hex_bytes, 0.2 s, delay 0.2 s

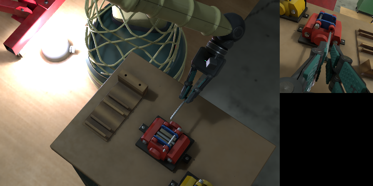R 138 1135 488, -49 56 -67, -80 0 59, 10. Camera 1226, -1 92 40, 100 1 0

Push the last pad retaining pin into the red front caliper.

848810885800800800FFF
